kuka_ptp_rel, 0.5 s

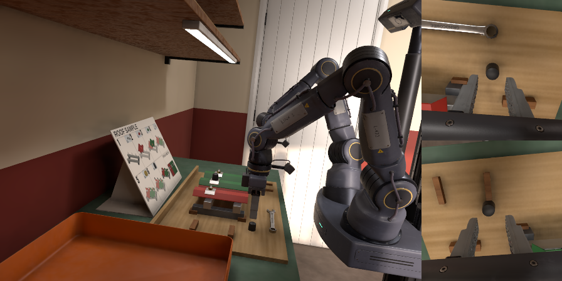R joints -20 22 -14 117 -21 46 23, 390 -180 79, 0 0 -100, 0 100 0, 36. L joints 8 25 18 114 -36 51 34, 406 188 70, 0 0 -100, 0 100 0, 36. Torso joints 509. Base. Camera 428 1059 439, 14 -97 -19, -98 -16 9

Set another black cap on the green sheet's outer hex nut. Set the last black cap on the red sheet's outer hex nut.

R: PTP_REL {A1 0.52, A2 0.32, A3 -0.34, A4 1.13, A5 -0.39, A6 -1.63, A7 -0.13}
